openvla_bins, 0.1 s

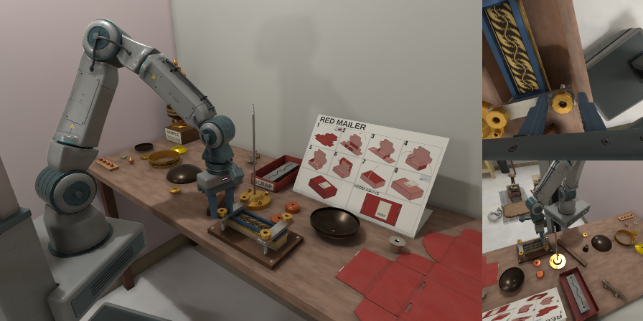R -52 135 812, 2 91 40, -79 27 -56, 40. Base. Camera 528, -3 -92 -40

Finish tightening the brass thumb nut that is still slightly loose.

128 123 126 128 128 128 92 128 128 128
